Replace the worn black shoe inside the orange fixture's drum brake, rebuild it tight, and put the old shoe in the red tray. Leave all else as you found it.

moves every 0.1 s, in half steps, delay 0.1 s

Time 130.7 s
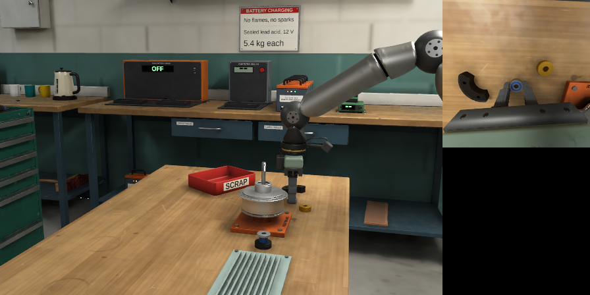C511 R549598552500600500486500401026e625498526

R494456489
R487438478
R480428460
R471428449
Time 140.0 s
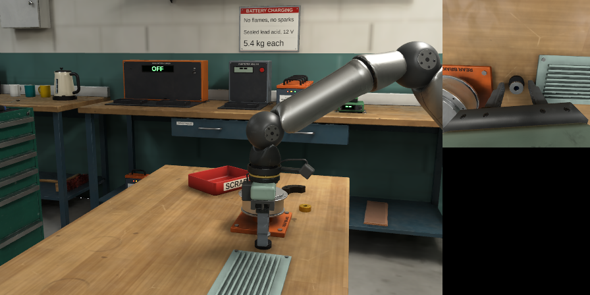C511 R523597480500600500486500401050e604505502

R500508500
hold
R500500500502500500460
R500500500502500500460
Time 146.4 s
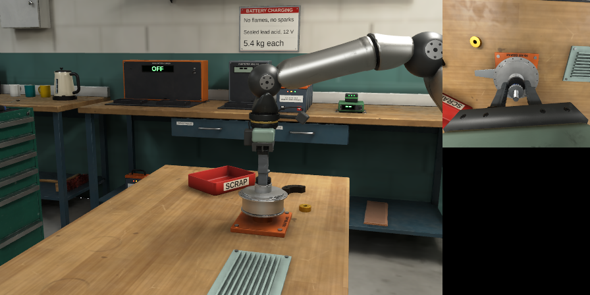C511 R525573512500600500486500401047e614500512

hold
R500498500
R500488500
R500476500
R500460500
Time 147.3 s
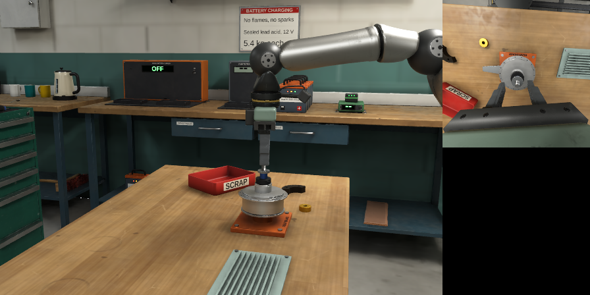C511 R526561512500600500488500401048e616498511

R549512540500460500500
R556538547500440500500
R556556547500424500500
R552562542500418500500
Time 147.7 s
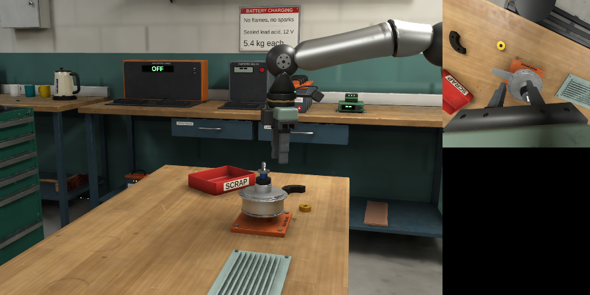C511 R537564521500600500527500404044e625494513

R549566540500416500500e530494527
R547570540500418500500
R546574541500424498500
R541572535502440500500
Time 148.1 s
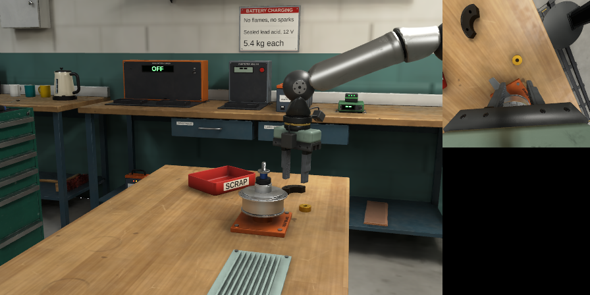C511 R548579531500600500578500438044e633492518

R534564528500460500500
R523548520500480500500
R510532512500492500500
R506516503
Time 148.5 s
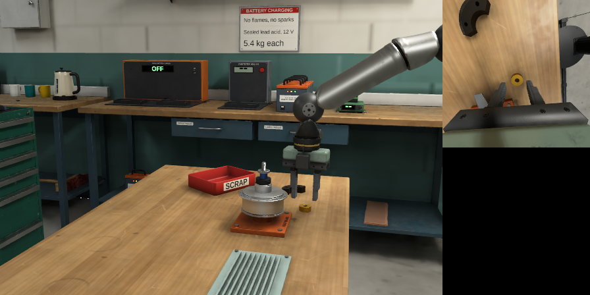C511 R555592536500600500592500461044e635493523

hold
R500500500
hold
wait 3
R500514500
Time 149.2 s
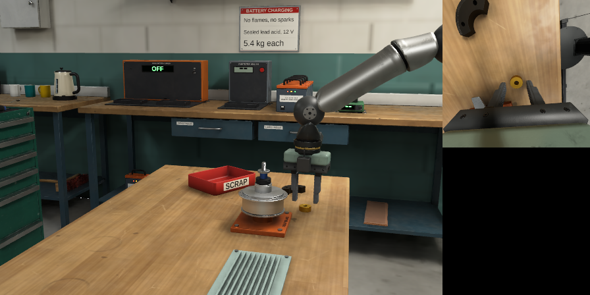C511 R555593536500600500592500461044e634493523

R500526500
R500528500
R500520500
R498510500
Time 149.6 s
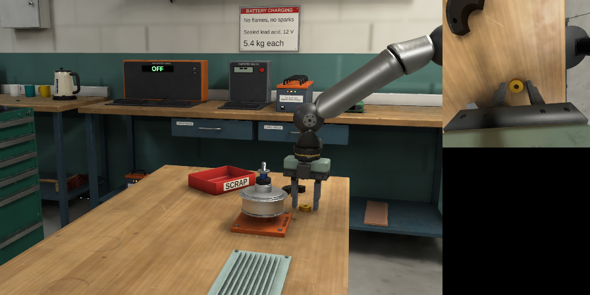C511 R555598536500600500592500461044e633494524

hold
hold
R500500500500500500460
R500500500500500500460
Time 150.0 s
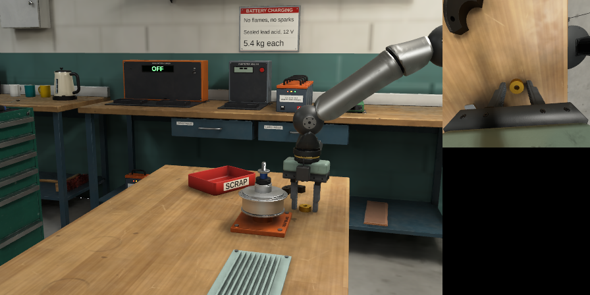C511 R555599536500600500592500461044e632494525

R500500500500500500472
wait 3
R502490500
R500476500500498500500
R495448495500490500500
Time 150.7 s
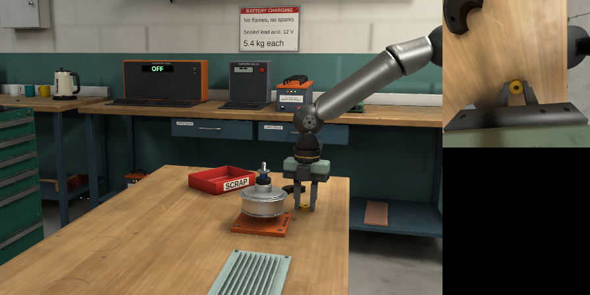C511 R555599536500600500592500461028e633494525

R486422488500476500500
R473410478500452500500
R462410468500430500500
R455416463500418500500
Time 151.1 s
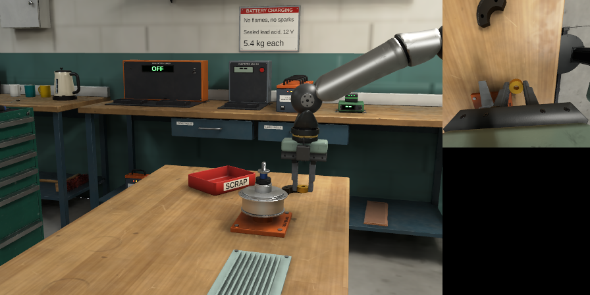C511 R551583533500600500598500481028e635492522

R450424458500414500500
R444432453500412500500
R441436448500414500500e450528521
R437446446500428500500
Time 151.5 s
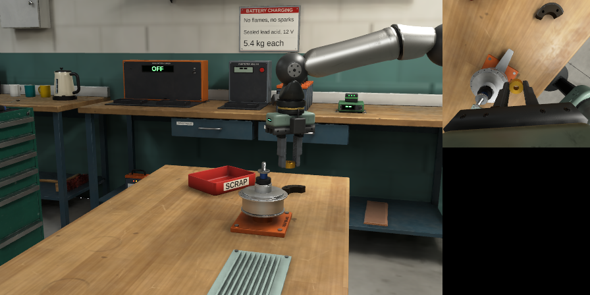C511 R540565524500600500590500545028e630495523

R437460448500446500500
R450484456500468500500
R466506472500486500500
R482518487
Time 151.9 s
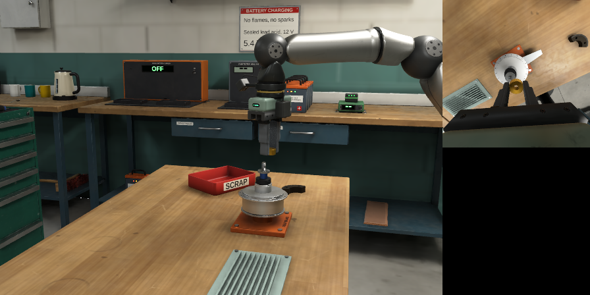C511 R528557513500600500563500578028e617502525

R495520495500498502500
R500512500
hold
hold
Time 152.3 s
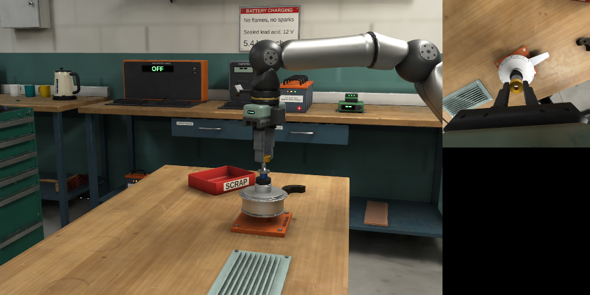C511 R525560512500600500561500579028e615503525

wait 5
R502500500
R502502500
R500504500
R498506500
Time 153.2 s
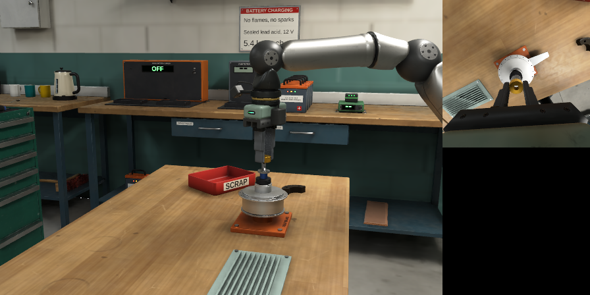C511 R525560512500600500561500579028e615503525

R500506500
R500506500
R500508500
R500512500
